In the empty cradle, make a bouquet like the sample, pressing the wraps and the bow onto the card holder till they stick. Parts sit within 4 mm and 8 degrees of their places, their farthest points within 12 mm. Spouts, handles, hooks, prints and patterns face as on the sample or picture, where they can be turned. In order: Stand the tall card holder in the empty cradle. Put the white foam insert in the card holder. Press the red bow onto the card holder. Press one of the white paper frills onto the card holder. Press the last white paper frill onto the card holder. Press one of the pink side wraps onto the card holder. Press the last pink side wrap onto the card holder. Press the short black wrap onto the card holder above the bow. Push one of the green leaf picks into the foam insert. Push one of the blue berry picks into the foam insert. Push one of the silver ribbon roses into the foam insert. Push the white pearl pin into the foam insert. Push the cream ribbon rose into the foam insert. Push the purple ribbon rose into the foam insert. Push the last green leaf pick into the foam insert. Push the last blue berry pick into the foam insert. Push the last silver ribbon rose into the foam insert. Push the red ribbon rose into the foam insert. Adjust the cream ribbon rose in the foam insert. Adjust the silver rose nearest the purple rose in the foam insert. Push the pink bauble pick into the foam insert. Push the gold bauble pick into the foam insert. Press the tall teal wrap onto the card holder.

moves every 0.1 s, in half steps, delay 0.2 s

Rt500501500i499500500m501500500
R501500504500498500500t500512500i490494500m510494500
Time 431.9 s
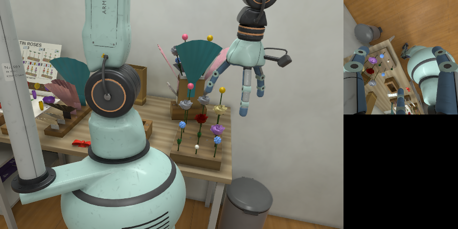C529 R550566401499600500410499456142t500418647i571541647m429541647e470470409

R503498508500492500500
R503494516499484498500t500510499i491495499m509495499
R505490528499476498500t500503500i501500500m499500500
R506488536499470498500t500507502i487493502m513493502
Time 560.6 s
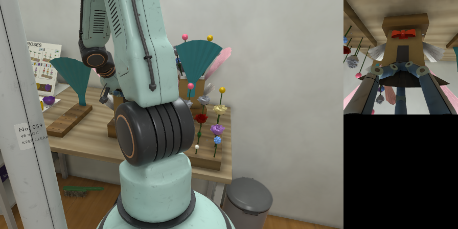C529 R466598469526576559428474565000t500493645i506501645m493504646e476479388

R500500500510500498500
hold
hold
hold
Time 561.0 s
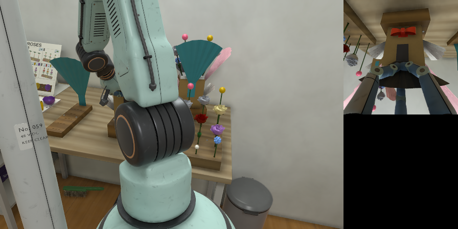C529 R466597469527572564428470563000t500493645i506501645m493504646e475480389

R500500498
R499500496496500501500
R499500496492500502500
R502500498488500502500
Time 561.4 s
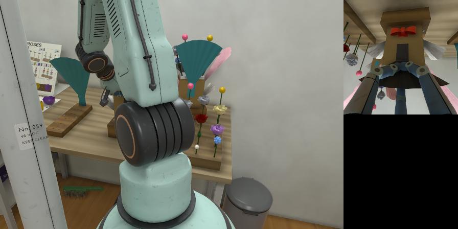C529 R466598469527572565428470563000t500493645i506501645m493504646e475480389

R500498498486500503500
R498498498488500502500
R498500498492500502500
hold
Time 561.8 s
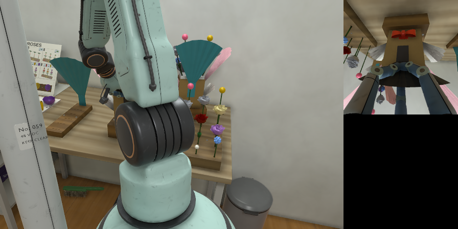C529 R466598468526577558429474565000t500493645i506501645m493504646e477479388

R500500500
hold
hold
hold
R500500500502500500500t500511494i485493491m515490490
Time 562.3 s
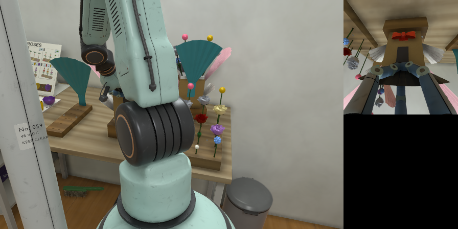C529 R466598468525579556429476566000t500493645i505501645m493504646e477479388

R500500502506500499500t500499500i499500500m501500500
R500500502510500498500t500498500i502501500m498501500
R500502502510500498500t500496500i503502500m497502500
Rt500491500i509506500m490505499
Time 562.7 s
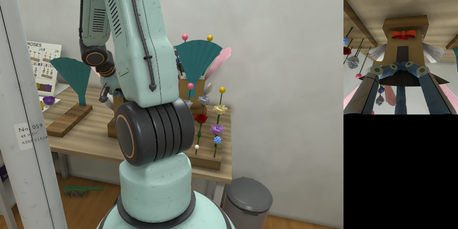C529 R466598468526577558429474565001t500491646i507502646m492505647e477479388

Rt500489500i510507500m487507499
Rt500491501i509507501m487506500
Rm490505500
hold
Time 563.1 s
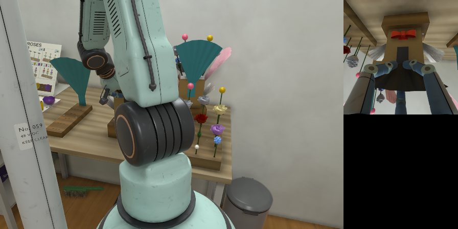C529 R466598469526575561429473564020t500481646i515507645m484510646e476479388

Rt500499500m498501501
R498500500m503498501
hold
Rm503498500
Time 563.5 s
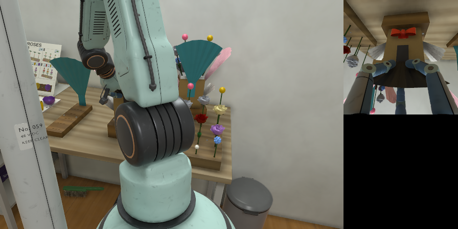C529 R466598469526575561429473564030t500479647i518510646m476514646e476479388

Rm502499500
hold
hold
R498492492
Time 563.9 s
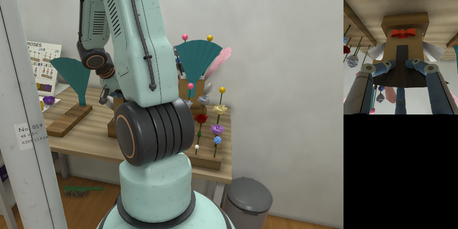C529 R466598469526575561429473564027t500478646i518510646m480511647e476479388

R494480483
R488460470
R481442459
R481428449
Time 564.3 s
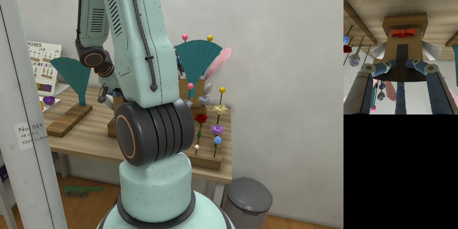C529 R466596467526575561429473564027t500478646i518511646m481511647e477478386

R483418444
R487418446
R489420447
R491432455
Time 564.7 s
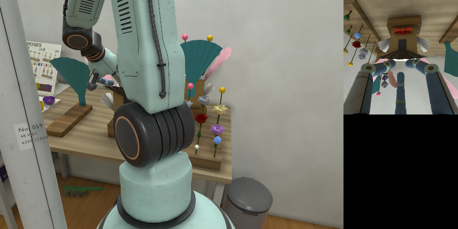C529 R461578455526575561428472564027t500478646i518511646m481511647e485472371

R493446465
R496464478
R498478488
R497490496
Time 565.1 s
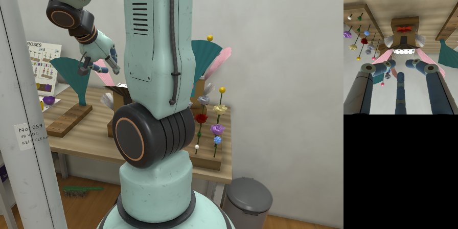C529 R460566446526575561428473564027t500478646i518511646m481511647e496470359

hold
R500500500
hold
hold
B503503497
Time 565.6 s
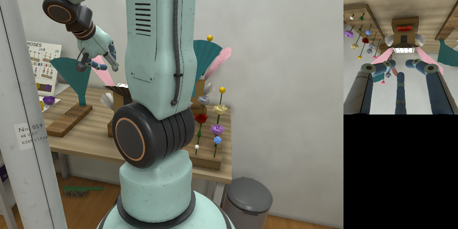C529 R459563445526575561429473565027t500478646i518511646m481511647e498470358

B508509491
B512515485
B517521480
B521526476
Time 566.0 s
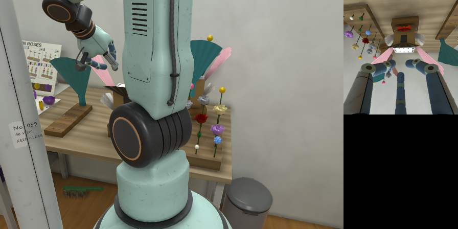C529 R459563445527575560429473565027t500478646i518511646m481511647e496470358

B524529472
B526531469
B528533467
B529534467
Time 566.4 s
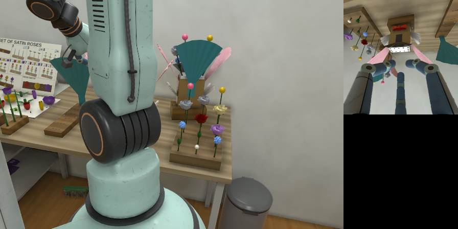C529 R450563450532575558435473571027t500478646i518511646m481511647e482470359

B528533468
B526531469
B523529472
B520525476
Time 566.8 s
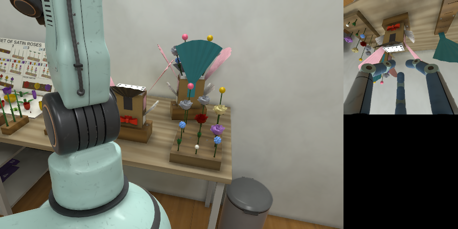C529 R440563457537575554442473577027t500478646i518511646m481511647e463470363

B516519481
B511513487
B506507493
hold
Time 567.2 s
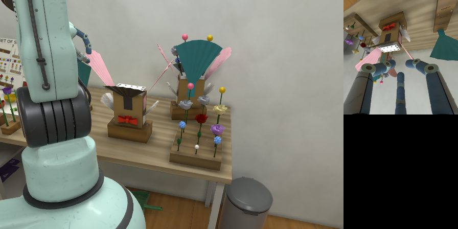C529 R434563462541575552448473581027t500478646i518511646m481511647e450470367

hold
hold
hold
hold
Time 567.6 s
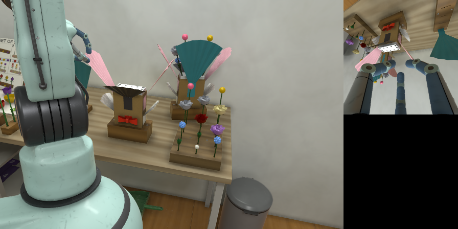C529 R434563462541575551448473581027t500478646i518511646m481511647e447470368

R506504499499504503500t500498500i502501500m499501500
R517508498497510504500
R529516496496516506500
R539522494496524511500
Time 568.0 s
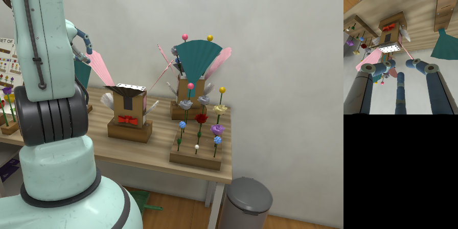C529 R435563462542576550451473583029t500477646i519511646m480511647e447470368

R549524491496530513500
R553526489494532514500
R554528488494534514500
R554526488496534513500
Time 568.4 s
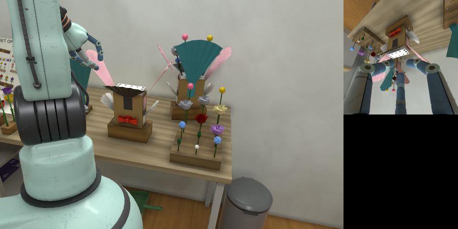C529 R442567461543580541466472590031t500476647i520512646m480512647e446470369

R554524486497534513500
R554524486497534513500
R554524486499536512500
R555524485499536512500
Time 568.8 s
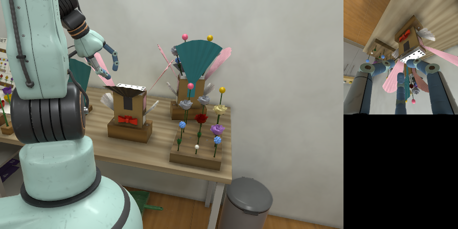C529 R456574457543587526497473596031t500476647i520512646m480512647e444470371

R556524483498536510500
R558524482498536510500
R562524480500536509500
R563524479499536507500
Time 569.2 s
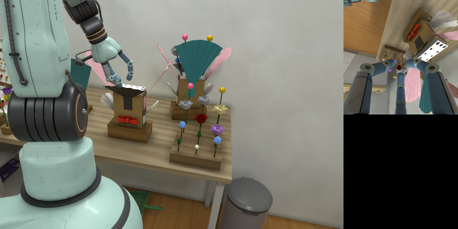C529 R466579453541590515522474594031t500476647i520512646m480512647e443470375

R566526475499536507500
R565526474498536505500
R565526469498536505500
R566526467498536505500
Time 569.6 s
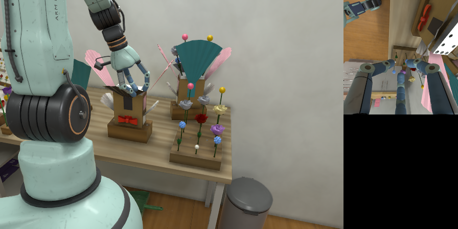C529 R482585448537593502551478583031t500476647i520512646m480512647e443471380

R567528464498536505500
R565530465498536505500
R561530465498536505500
R558532464501536506500
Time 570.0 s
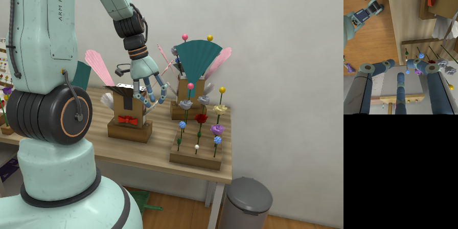C529 R496592440531595492573482566031t500476647i520512646m480512647e447473387

R551532467501536506500
R547534469502536508500
R543534478504536507500
R537536485505536506500
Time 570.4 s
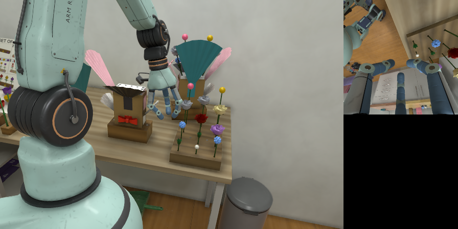C529 R508599432522596484589487543031t500476647i520512646m480512647e455475394

R529538496508534507500
R525538505511534508500
R520538517513534507500
R517540529513534509500
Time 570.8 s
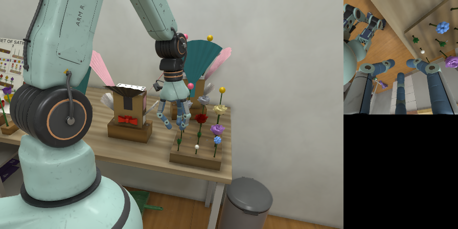C529 R515607430512598485598491517031t500476647i520512646m480512647e464479400

R513544538515532508500
R510546542514530506500
R505548540513524504500
R502548535511518504500
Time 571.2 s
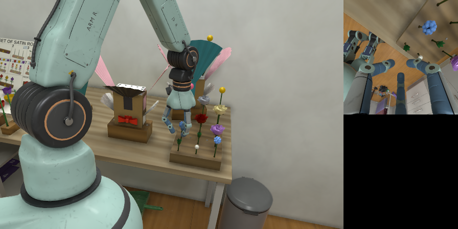C529 R518616437503600493600497491031t500476647i520512646m480512647e473484407

R502548521508510503500
R501546506
R500538500
R500526500
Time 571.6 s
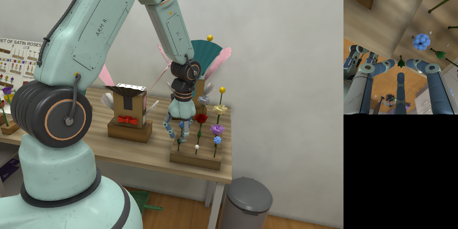C529 R518626443500600499598500480031t500476647i520512646m480512647e480491413

R500512500500500500500
hold
hold
Rt500506500i495497500m506496500
